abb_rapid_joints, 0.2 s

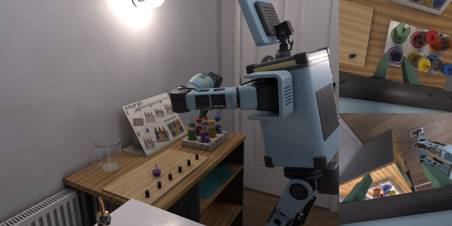R joints 145 93 -119 125 -72 93 129, 313 -393 1095, 2 25 -97, -100 8 0, 110. L joints 98 26 -81 116 69 -99 -86, 438 76 1053, 33 4 -94, 13 -99 1, 29. Torso joints 493. Base. Camera -428 1278 1470, 66 -71 -26, -74 -67 -5
T_ROB_R: MoveAbsJ [145.0,93.0,-118.6,125.1,-72.4,92.6,129.4], vmax, fine, tool0;
T_ROB_R: g_MoveTo 110.0;
T_ROB_L: MoveAbsJ [97.7,26.2,-81.4,115.8,68.7,-99.1,-86.2], vmax, fine, tool0;
T_ROB_L: g_MoveTo 28.9;
Set_torso [493.4];
Set_base [0.0,0.0,0.0];

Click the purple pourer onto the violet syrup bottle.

T_ROB_R: MoveAbsJ [145.0,93.0,-118.6,125.1,-72.5,92.6,129.4], vmax, fine, tool0;
T_ROB_L: MoveAbsJ [95.9,35.7,-81.3,121.5,67.9,-97.1,-89.7], vmax, fine, tool0;
